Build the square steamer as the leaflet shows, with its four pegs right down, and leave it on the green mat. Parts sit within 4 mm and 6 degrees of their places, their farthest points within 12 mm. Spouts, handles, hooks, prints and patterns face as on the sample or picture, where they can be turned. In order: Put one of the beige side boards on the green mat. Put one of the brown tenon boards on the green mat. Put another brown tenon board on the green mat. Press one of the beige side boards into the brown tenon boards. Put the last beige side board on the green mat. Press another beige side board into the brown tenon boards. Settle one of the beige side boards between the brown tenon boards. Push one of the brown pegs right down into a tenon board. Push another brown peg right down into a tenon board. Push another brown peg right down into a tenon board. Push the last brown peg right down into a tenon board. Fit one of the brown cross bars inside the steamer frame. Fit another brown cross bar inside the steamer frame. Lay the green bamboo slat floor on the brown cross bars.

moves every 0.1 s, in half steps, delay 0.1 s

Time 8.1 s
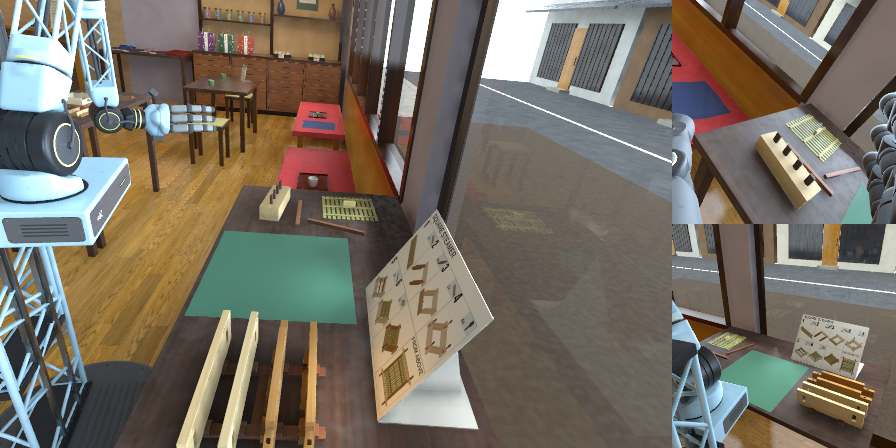C527 R389590594577517562563459434152t500408676i530590678m500590678r470590678e345467525

hold
R512502496500504502500t500503500i500497500m500497500r500497500
R529504494499508504500t500507500i500493500m500493500r500493500
R553508490499514506500t500510500i500490500m500490500r500490500
R575512485499520508500t500510499i500490499m500490499r500490499
R590516479497524508500t500509499i500490499m500490499r500490499
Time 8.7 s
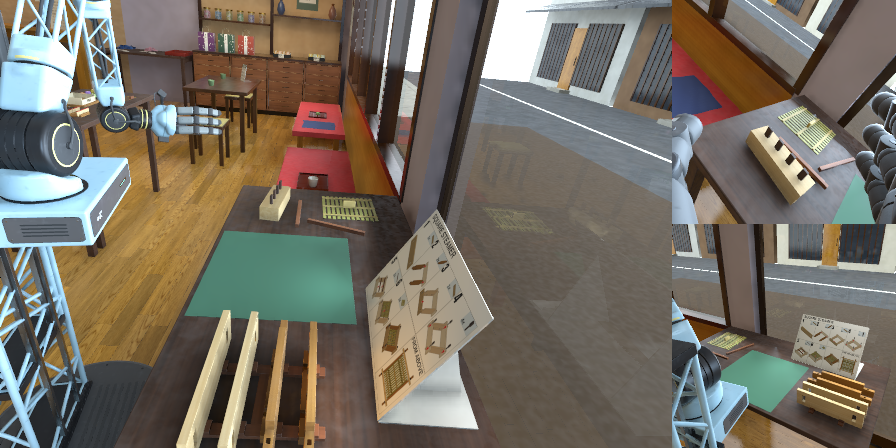C527 R400592592582520554557461428139t500418676i530579678m500579678r470579678e349467525

R597518472497526510500t500508500i500490500m500490500r500490500
R598516464500528512500t500507500i500489500m500489500r500489500
R595516458500528512500t500507500i500489500m500489500r500489500
R592516451500528512500t500507500i500489500m500489500r500489500
R589516447500528512500t500507499i500489500m500489500r500489500e529498492
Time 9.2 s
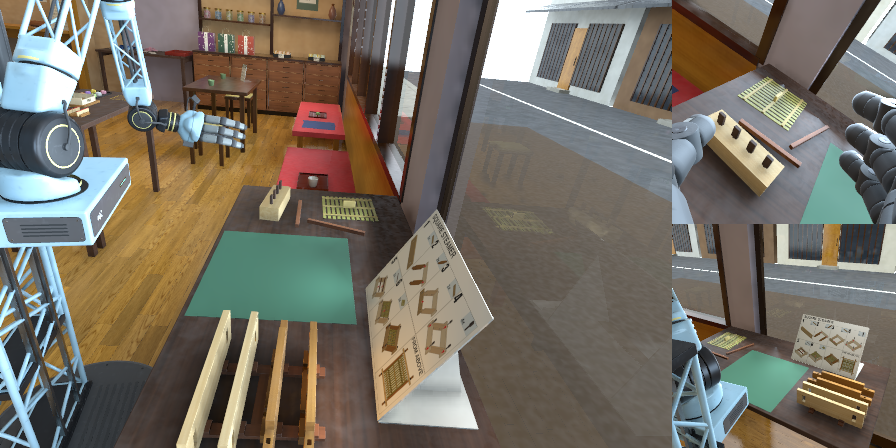C527 R423597583589529535543465417114t500427676i530565678m500565678r470565678e358467524

R587516441500528512500t500508499i500488500m500488500r500488500
R582516438500526512500t500509500i500488500m500488500r500488500
R582516434500526512500t500510500i500488500m500488500r500488500
R579516430502528512500t500510500i500488500m500488500r500488500
R575516429501528510500t500510500i500488500m500488500r500488500
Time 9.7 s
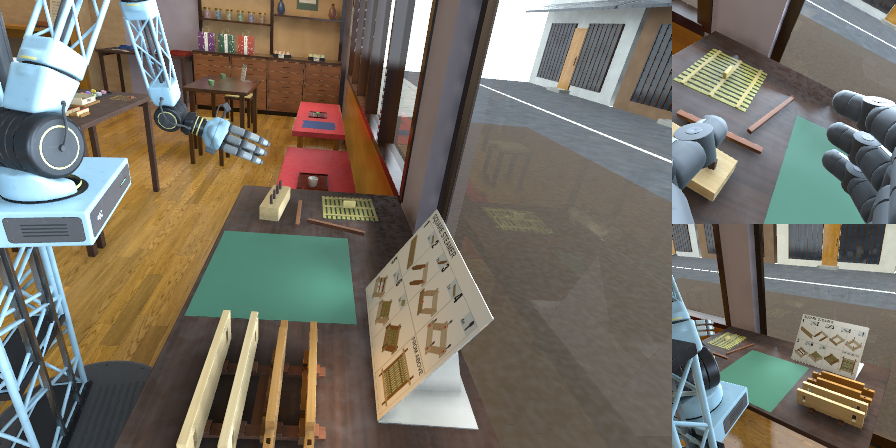C527 R449602564591540509523470407082t500440676i530546678m500546678r470546678e369466521

R572516425502528512500t500510500i500488500m500488500r500488500
R570516421504528512500t500510500i500488500m500488500r500488500
R565514418504528512500t500511500i500488500m500488500r500488500
R561514415504530512500t500512500i500489500m500489500r500489500
R558514413506530511500t500512500i500495500m500495500r500495500
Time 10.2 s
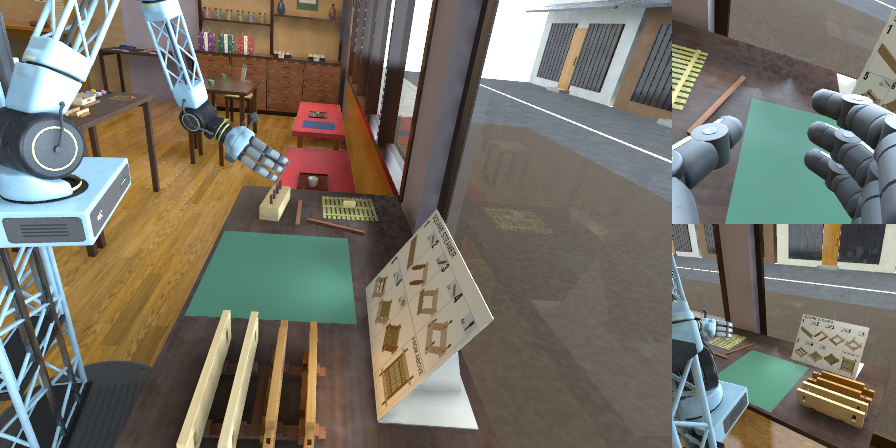C527 R465606545587548489503473404054t500453676i530530678m500530678r470530678e377466517

R554516410505528509500t500512500i500496500m500496500r500496500e528502486
R550516408505528509500t500512500
R545516407506530511500t500512500
R545514403506530511500t500504499i500497500m500497500r500497500
R539514402508530511500t500511496i500493498m500493498r500493498
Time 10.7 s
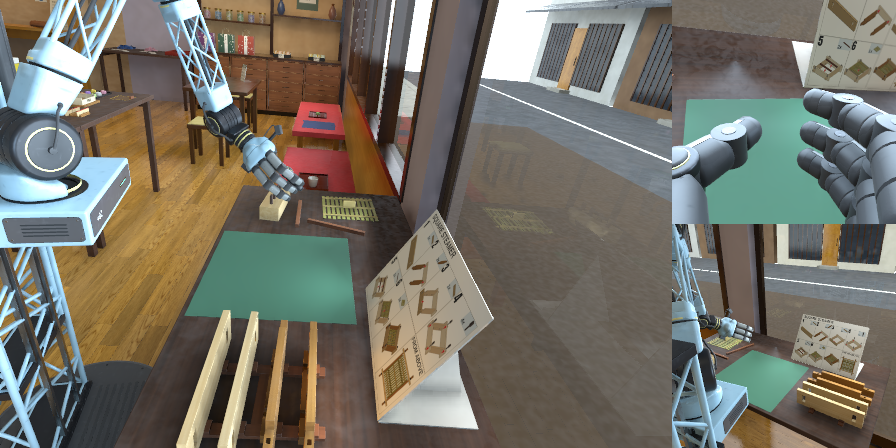C527 R479611519576557470479478405032t500470676i530524678m500524678r470524678e386466512

R532514400507530509500t500502500i500499500m500499500r500499500
R530514401507530509500t500502500i500500499m500500499r500500499
R528514397507530509500t500506499i500498500m500498500r500498500
R522514396509530509500t500500501i500503501m500503501r500503501
R516514397511532509500
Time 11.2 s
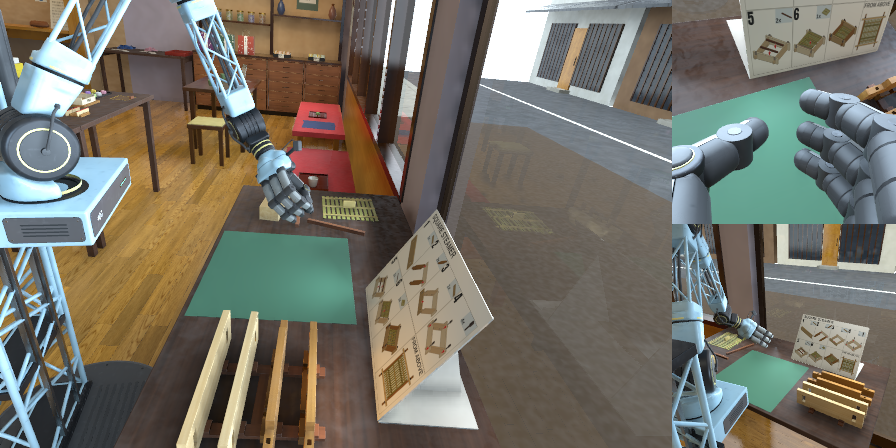C527 R488616489558567454453482414022t500476674i530521677m500521677r470521677e397467503

R513514395511532509500i500503501m500503501r500503501e530502469
R509514394509532509500
R505512394509532509500
R501512393511532507500
R495512392512532502500
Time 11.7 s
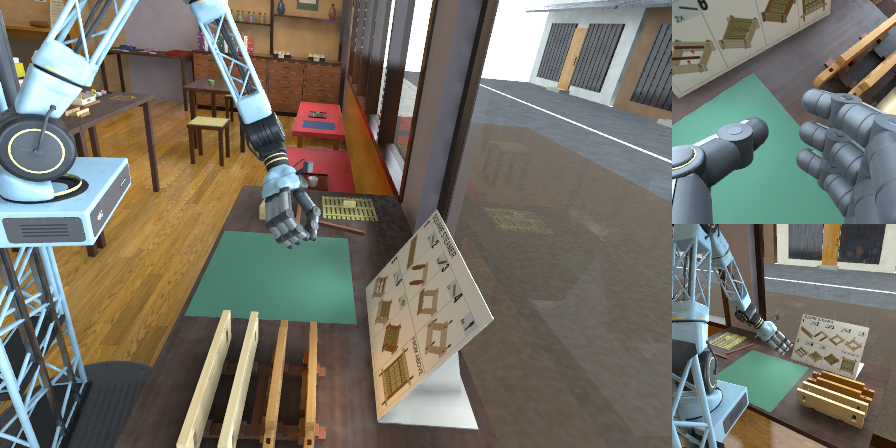C527 R490619460538576447430486430027t500474676i530524678m500524678r470524678e406467493

R489512394514532498500
R485510395513532494500
R481510394513532492500
R477510396513534494500
R473510397514534498500
